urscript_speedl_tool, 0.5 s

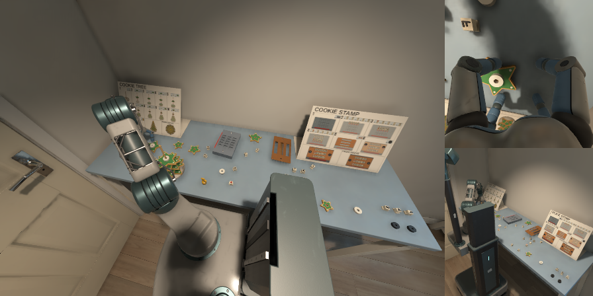R -477 675 594, 0 100 0, -77 0 64, 95, tips 0 -57 157, 57 0 158, 0 57 157, -57 0 157. Base. Head -78 50. Camera 703, 0 77 64, 100 0 0

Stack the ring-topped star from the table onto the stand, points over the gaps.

speedl(in_tool([-0.001, -0.001, 0.023, -0.01, 0.01, 0.00]), a=5)
rq_move(125)
set_thumb([0.000, 0.015, 0.000])
set_index([-0.021, 0.000, -0.001])
set_middle([0.000, -0.021, -0.001])
set_ring([0.021, 0.000, 0.000])
set_base([0.000, 0.000, 0.000])
set_head([0.00, 0.00])
